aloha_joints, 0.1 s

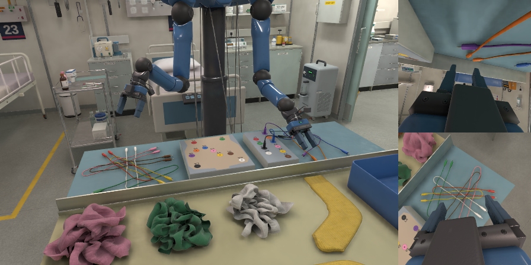R joints 42 3 122 0 -88 0, 431 -531 223, 45 -40 -80, -67 -74 0, 94. L joints -2 5 81 -17 -32 -159, 643 235 62, 81 14 -58, -17 99 0, 40. Torso joints 805. Base. Camera 1573 -434 630, -89 17 -42, 20 98 -3
[-0.028, 0.090, 1.406, -0.301, -0.567, -2.774, 0.43, 0.733, 0.055, 2.131, -0.001, -1.540, -0.003, 1.00, 0.805, 0.000, 0.000, 0.000]

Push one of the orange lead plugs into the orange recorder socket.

[-0.010, 0.092, 1.393, -0.282, -0.552, -2.799, 0.43, 0.734, 0.055, 2.131, 0.000, -1.540, -0.003, 1.00, 0.805, 0.000, 0.000, 0.000]
